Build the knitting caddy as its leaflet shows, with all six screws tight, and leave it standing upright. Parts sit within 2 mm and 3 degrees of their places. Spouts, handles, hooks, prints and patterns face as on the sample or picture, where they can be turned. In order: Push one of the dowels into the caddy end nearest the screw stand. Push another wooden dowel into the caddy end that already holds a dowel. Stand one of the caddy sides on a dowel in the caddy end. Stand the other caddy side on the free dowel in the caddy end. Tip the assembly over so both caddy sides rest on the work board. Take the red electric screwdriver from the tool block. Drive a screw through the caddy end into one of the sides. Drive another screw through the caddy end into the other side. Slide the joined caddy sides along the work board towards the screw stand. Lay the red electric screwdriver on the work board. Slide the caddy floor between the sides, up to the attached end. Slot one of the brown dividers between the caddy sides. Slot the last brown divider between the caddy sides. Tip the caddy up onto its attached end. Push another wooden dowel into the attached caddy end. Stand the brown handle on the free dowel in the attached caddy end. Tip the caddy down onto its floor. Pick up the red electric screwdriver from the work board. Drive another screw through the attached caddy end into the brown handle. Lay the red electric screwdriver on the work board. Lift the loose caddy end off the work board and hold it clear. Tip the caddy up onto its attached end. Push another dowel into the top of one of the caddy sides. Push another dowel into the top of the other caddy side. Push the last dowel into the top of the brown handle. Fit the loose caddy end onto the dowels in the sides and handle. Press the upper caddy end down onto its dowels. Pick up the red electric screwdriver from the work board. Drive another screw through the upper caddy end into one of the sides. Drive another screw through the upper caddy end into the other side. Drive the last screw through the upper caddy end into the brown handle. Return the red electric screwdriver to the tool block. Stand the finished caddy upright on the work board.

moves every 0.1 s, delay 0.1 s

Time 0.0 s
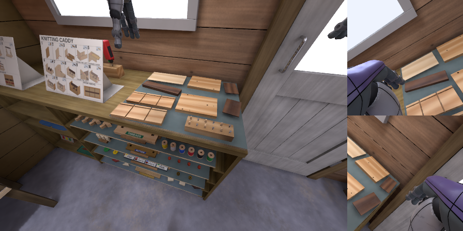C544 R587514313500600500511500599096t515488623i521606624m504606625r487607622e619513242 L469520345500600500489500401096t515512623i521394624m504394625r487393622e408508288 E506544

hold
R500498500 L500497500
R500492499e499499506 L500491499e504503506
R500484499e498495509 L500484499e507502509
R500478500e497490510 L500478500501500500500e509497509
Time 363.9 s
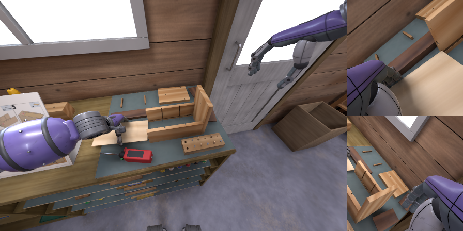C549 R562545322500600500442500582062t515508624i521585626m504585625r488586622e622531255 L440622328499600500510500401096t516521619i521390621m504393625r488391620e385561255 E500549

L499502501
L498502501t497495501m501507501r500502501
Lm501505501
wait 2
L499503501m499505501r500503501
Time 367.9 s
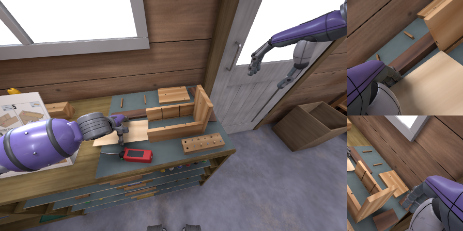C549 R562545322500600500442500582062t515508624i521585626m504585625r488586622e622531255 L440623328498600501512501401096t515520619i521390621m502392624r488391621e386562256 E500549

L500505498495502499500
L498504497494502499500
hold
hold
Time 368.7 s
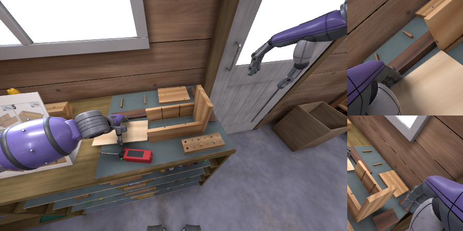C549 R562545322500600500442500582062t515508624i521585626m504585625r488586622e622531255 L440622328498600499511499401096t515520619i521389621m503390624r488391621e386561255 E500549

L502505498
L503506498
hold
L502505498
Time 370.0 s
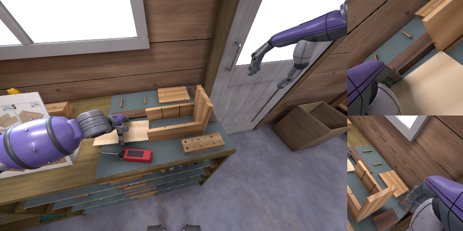C549 R562545322500600500442500582062t515508624i521585626m504585625r488586622e622531255 L441622328498600498511499401096t515520619i520389621m503392625r488391621e387562257 E500549

L504505501
L504505500
L503505500
L503505499498501499500
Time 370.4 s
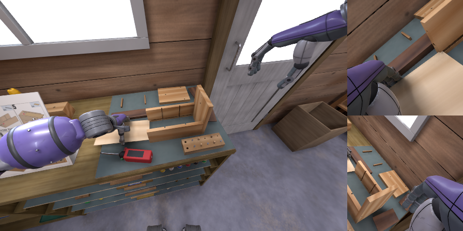C549 R562545322500600500442500582062t515508624i521585626m504585625r488586622e622531255 L442622329497600499511499401096t516520619i520390621m503392625r488391621e387563257 E500549

L503505499497501499500
L502504499496501499500
L503505499
L504505500
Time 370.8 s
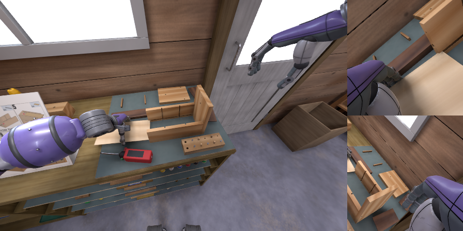C549 R562545322500600500442500582062t515508624i521585626m504585625r488586622e622531255 L442622329498600498510499401096t516520619i520390621m503392625r488391621e387563257 E500549

L504505499498501500500
hold
L502505499
hold
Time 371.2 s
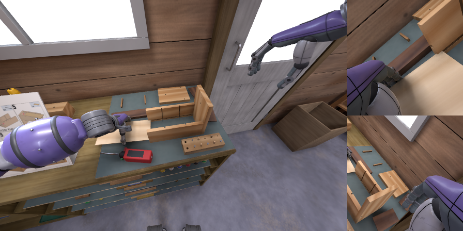C549 R562545322500600500442500582062t515508624i521585626m504585625r488586622e622531255 L443622329497600499510499401096t516520619i520390621m503392625r488391621e388563258 E500549

hold
L502505498497500499500
L503505498497499499500
L504505497497498499500
L505505496497497499500
L507505496497497499500
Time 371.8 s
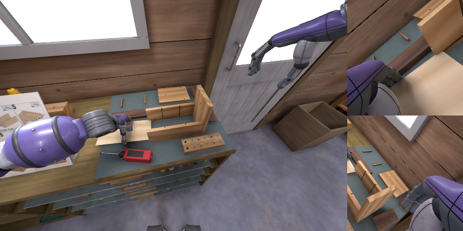C549 R562545322500600500442500582062t515508624i521585626m504585625r488586622e622531255 L444622329498600499513499401096t515520619i520389621m504391625r488391621e389564258 E500549

L510504497498498499500t498495501i501504502r500503501
L512504498498499499500
L513504499497499500500
L515504501
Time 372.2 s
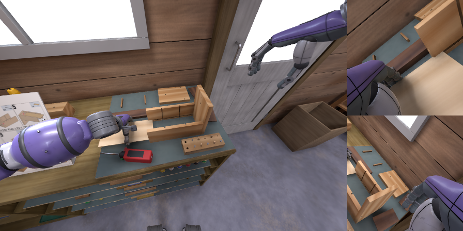C549 R562545322500600500442500582062t515508624i521585626m504585625r488586622e622531255 L448622328498600499516499401096t515520619i521389621m503391625r488391621e391567261 E500549

L515504501e509504510
L514504501e508503509
L513504501e507504508
L510504500
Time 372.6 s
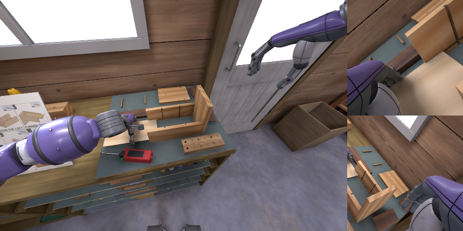C549 R562545322500600500442500582062t515508624i521585626m504585625r488586622e622532255 L453622329497600499517499401096t515520619i521389621m503391625r488391621e395569264 E500549

L507504500
L505504499
hold
hold
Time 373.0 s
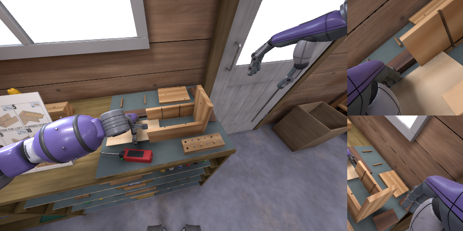C549 R562545322500600500442500582062t515508624i521585626m504585625r488586622e622531255 L455622329497600499517499401096t515520619i521389621m503391625r488391621e396569265 E500549

L502504499
Lt498497501i500504501m501505501r500503501
Lt500499500i500501500m500502500r500501500
Lt500501500i500499500m500499500r500499500
L501504499t500501499i500498499m500498499r500498499
Lt501502499i500498499m501498499r500498499
Lt501502499i500498498m501497499r500497498
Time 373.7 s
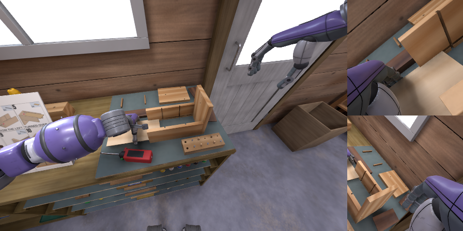C549 R562545322500600500442500582062t515508624i521585626m504585625r488586622e622531255 L455622329498600498517499401096t515522618i521387620m503390623r488389620e396569265 E500549

Lt499505497i500494496m501492496r500493495
Lt498508495i500491493m501488492r500489492
Lt497506496m501488490r500490493
Lt500503497m501490492r500494495
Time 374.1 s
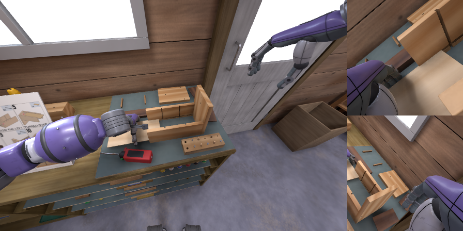C549 R562545322500600500442500582062t515508624i521585626m504585625r488586622e622531255 L455623329498600497517497401096t514528614i521380615m504381618r487380614e396570265 E500549

Lm500497498
Lt502500500m500500501r500499499
hold
hold
L500498500
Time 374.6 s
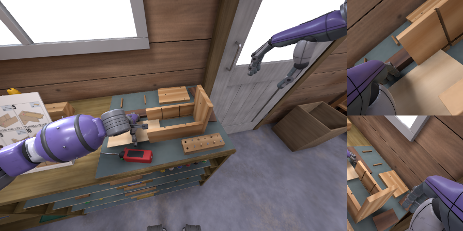C549 R562545322500600500442500582062t515508624i521585626m504585625r488586622e622531255 L455623329498600496516497401096t515530613i521377613m504376614r487376610e396569265 E500549

L500492500
L500486500
L500484500
L500486500
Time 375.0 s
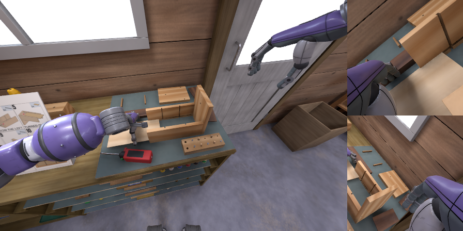C549 R562545322500600500442500582062t515508624i521585626m504585625r488586622e622531255 L455619329498600496516497401096t515530613i521377613m504376614r487376610e395568266 E500549

L500492500
hold
hold
hold
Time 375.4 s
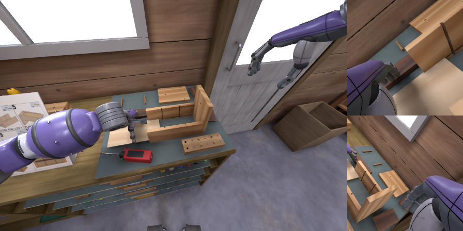C549 R562545322500600500442500582062t515508624i521585626m504585625r488586622e622531255 L455616329498600496516497401096t515530613i521377613m504376614r487376610e395567266 E500549

Ri500501500
Rt500495500i501506500m500503500r500494499
Rt500488500i501513500m501510500r500472488
Rt500483499i502518499m502517500r501459469
Rt500484498i502512499m502517500r502464453
Ri502508498r502481457
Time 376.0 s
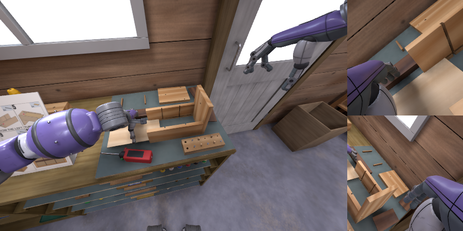C549 R562545322500600500442500582095t515492624i523603625m506601626r489545592e622531255 L455616329498600496516497401096t515530613i521377613m504376614r487376610e395567266 E500549

Ri501503499r501495475
hold
Rm500501500r500500497
hold
hold
